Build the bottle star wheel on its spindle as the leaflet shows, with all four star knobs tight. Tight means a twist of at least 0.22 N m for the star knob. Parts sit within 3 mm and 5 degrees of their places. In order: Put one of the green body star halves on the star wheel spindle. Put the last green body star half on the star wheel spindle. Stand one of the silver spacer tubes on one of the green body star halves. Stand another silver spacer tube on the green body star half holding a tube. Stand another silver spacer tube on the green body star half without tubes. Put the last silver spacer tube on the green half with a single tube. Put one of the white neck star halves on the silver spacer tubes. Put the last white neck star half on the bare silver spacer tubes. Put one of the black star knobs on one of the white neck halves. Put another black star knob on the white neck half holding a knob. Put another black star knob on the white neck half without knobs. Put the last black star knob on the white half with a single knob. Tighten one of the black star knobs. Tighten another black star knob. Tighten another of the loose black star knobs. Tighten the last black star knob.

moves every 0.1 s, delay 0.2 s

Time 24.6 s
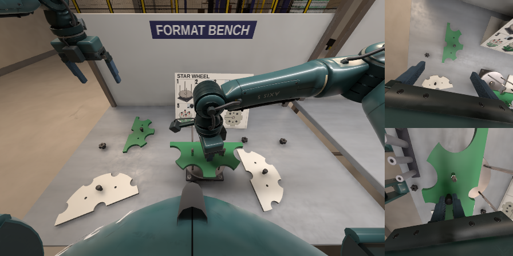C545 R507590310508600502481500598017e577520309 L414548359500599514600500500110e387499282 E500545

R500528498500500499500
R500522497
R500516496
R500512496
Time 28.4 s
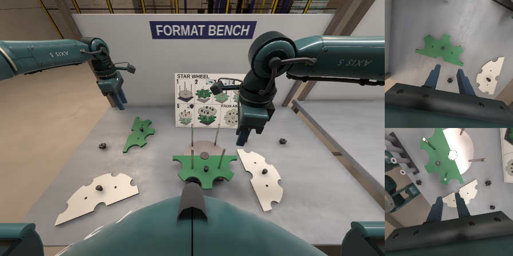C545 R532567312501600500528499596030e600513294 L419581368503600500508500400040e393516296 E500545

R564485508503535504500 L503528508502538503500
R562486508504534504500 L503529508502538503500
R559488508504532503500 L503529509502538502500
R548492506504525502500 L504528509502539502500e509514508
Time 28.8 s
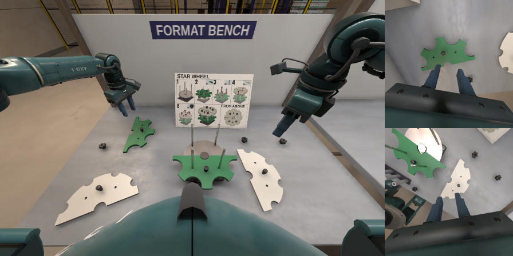C545 R558561315494600505571500571030e620520272 L420593371499600501454500411040e396523300 E500545

R535497505503518501500 L504528509502538502500
R518500503501510500500 L503529509502536502500
L503529508503532501500
R500500501500500499500 L502528506502523501500
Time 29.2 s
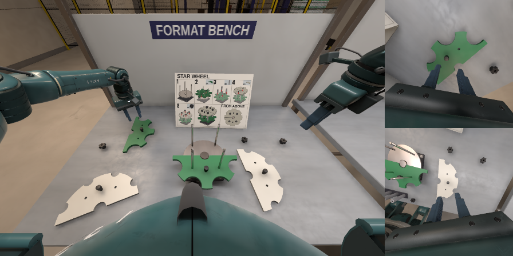C545 R576558317493599512590501544030e626526257 L421605375498600504415500448040e400530303 E500545

R500500500 L502523503501513501500
L501514501501506500500
hold
L499501500500500500500
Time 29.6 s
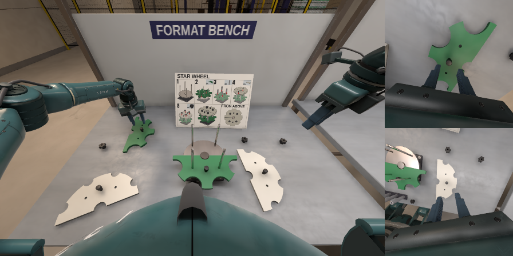C545 R577558318494599512590500543030e627527256 L422615377498600506403500475040e402537305 E500545

hold
hold
hold
hold
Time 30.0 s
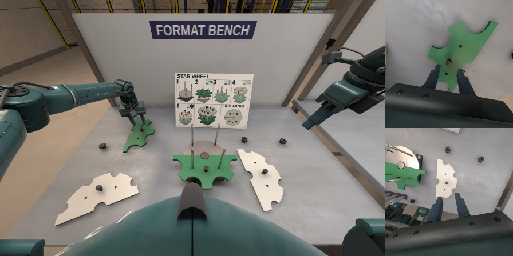C545 R577558318494599512590500543030e627527256 L422616377498600507403500476040e402538305 E500545

L501507499
L501515499
L501519499
L500519499
L501518499
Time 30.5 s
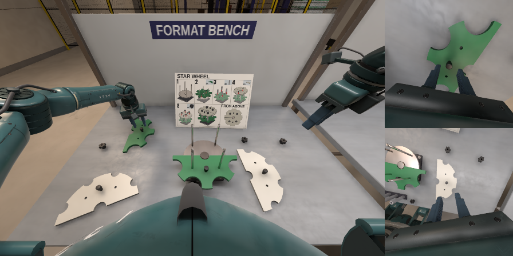C545 R577558318494599512590500543030e627527256 L422620376498600506403500476040e403539305 E500545

L500516500500500501500
L500509501
L500503500
hold
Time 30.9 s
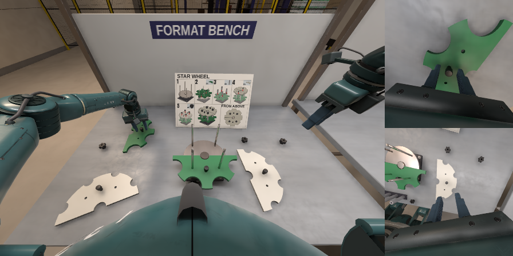C545 R577558318494599512590500543030e627527256 L423627376498600506403499476040e405543306 E500545

hold
L500500500500500500460
hold
hold
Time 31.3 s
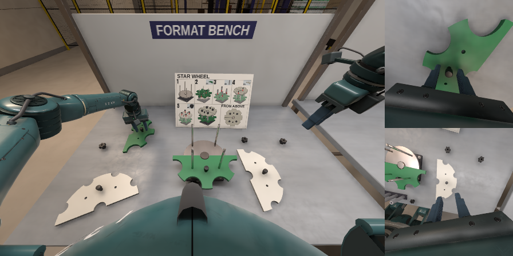C545 R577558318494599512590500543030e627527256 L423627376498600507403499476040e405544306 E500545

hold
hold
hold
hold
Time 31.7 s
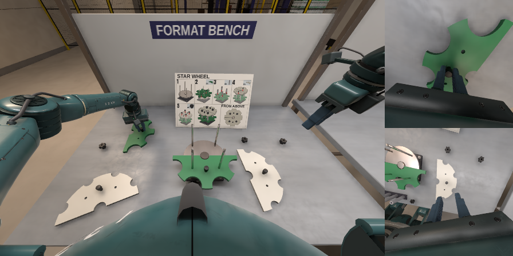C545 R577558318494599512590500543030e627527256 L423627376498600507403499476017e405544306 E500545

hold
L500489500
L501475499500499500500
L507460498500494500500
L515452494500489500500e495469499
L524446492500483499500e498464499
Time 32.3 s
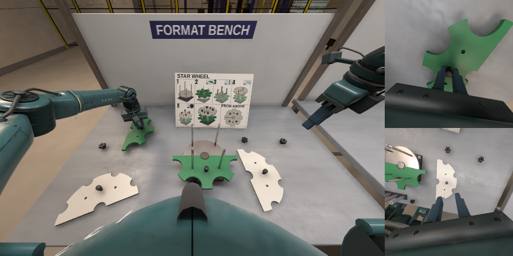C545 R577558318494599512590500543030e627527256 L423621376498600506403499474017e404541305 E500545

L529444489500478499500
L533442487500476500500
L534443486500476500500
L536444486500475500500
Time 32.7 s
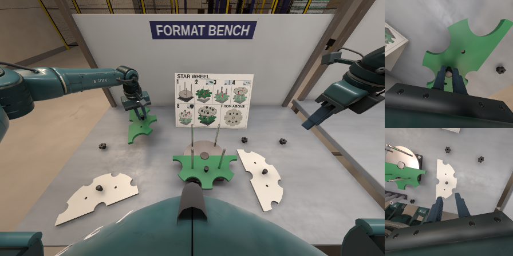C545 R577559318494599512590500543030e627527256 L433599372497600506414500450017e402528304 E500545

L539447485499474499500
L543452484499474500500
L548458481500474500500e527472501
L554473478500474500500e531477502
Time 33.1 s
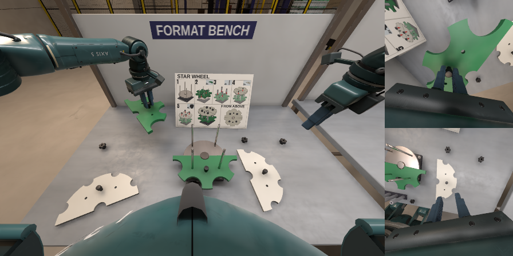C545 R577559318494599512590500543030e627527256 L448576366495600504438500422017e407515304 E500545

L559486476500474500500e535484504
L563495476500474500500e539490505
L563498476500475500500e541492504
L562500475500476499500e543494503
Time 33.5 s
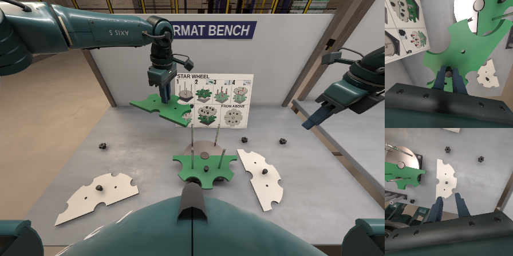C545 R577559318494599512590500543030e627527256 L471567357493600502471500404017e419506305 E500545

L561500475500476499500e545496501
L554503478500479500500e542500500
L544507483500483500500e535503499
L527514489500489499500e521506501
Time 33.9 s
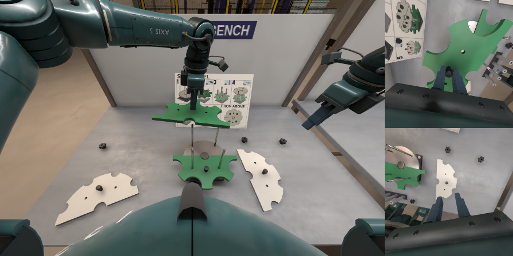C545 R577559318494599512590500543030e627527256 L497567348493600500505500400017e437503306 E500545

L511518495e509506502
L501514499500499500500e502506503
L500506500e501504502
L500500500e500500500
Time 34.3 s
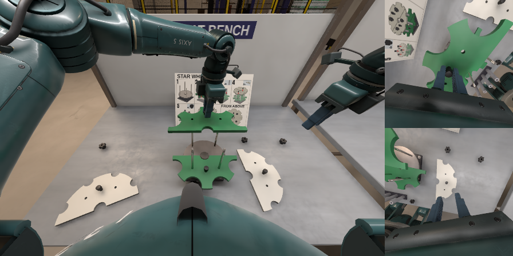C545 R577559318494599512590500543030e627527256 L507573344493600499518500402017e447505306 E500545

hold
hold
hold
L501501501499500500500
L501502502499500501500
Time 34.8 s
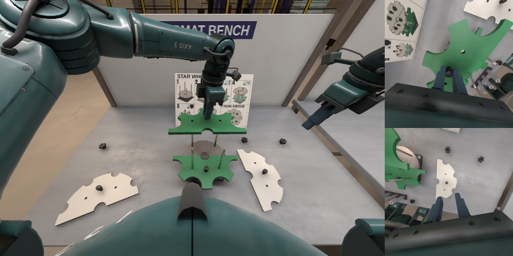C545 R577559318494599512590500543030e627527256 L507574344493600499519500402017e447506307 E500545

L501503502
L500503501
hold
hold
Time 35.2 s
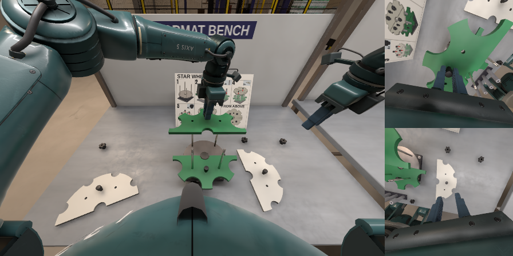C545 R577559318494599512590500543030e627527256 L507575344492600498519500402017e448507307 E500545

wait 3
L500501500
L500503500
L500505500
L500505500
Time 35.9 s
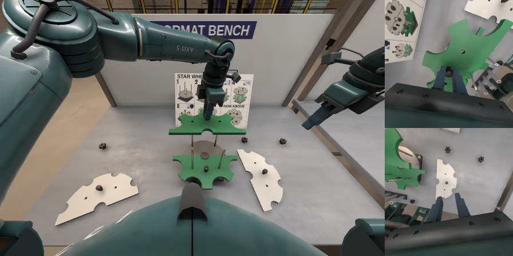C545 R577559318494599512590500543030e627527256 L507576345492600498519500402017e448507307 E500545

L500505499
L500505499
L500505500
L500505500
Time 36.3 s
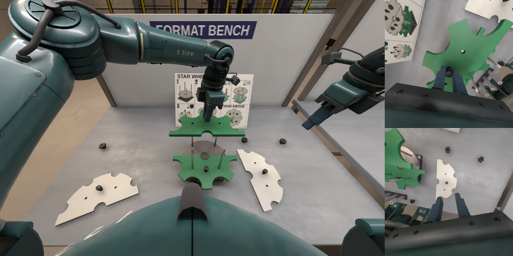C545 R577559318494599512590500543030e627527256 L507578344492600498519500402017e448508308 E500545

L500505500
L500505500
L500504500
hold
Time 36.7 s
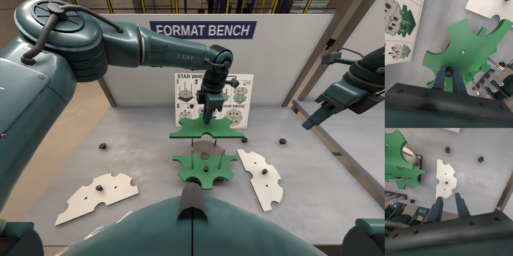C545 R577559318494599512590500543030e627527256 L507581345492600498519500402017e448509308 E500545

hold
hold
L500511500
L500524500
L500535500
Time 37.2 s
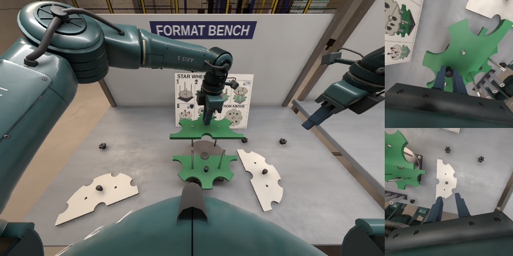C545 R577559318494599512590500543030e627527256 L507582345492600498519500402017e449510308 E500545

L500537500
L500536500
L500533501
L500526502
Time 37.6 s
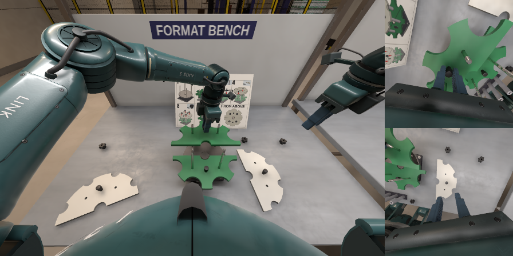C545 R577559318494599512590500543030e627527256 L507594345492600498519500402017e449517310 E500545

L500519503
L500513503
L500511503
L500509501
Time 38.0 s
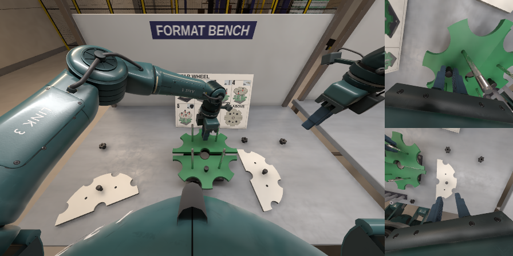C545 R577559318494599512590500543030e627527256 L507606345492600497519499402017e451524311 E500545

L500507500
L500505500
hold
L500500500
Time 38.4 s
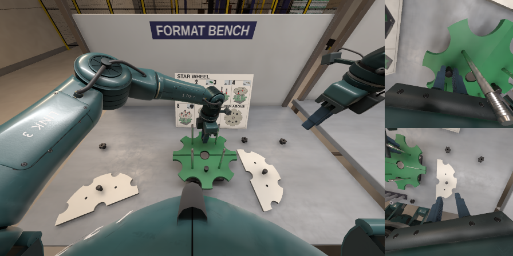C545 R577559318494599512590500543030e627527256 L507610345492600498519500402017e452526312 E500545

hold
hold
L500500500500500500515
L500500500500500500513
hold
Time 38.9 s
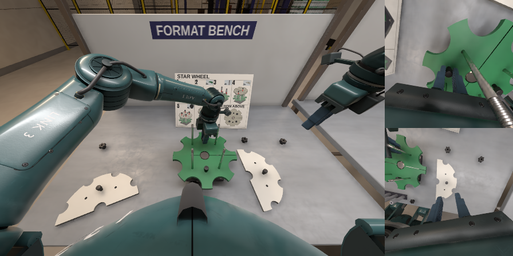C545 R577559318494599512590500543030e627527256 L507611345492600498519500402018e452527312 E500545

hold
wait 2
L500491499
L500480500
L500467500e497478497
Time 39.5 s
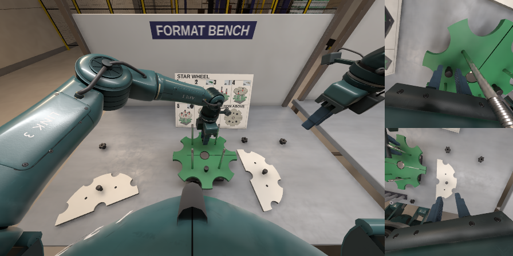C545 R577559318494599512590500543030e627527256 L507611345492600498519500402030e452527312 E500545

L500460500
L500456500
L500456500
L500457500
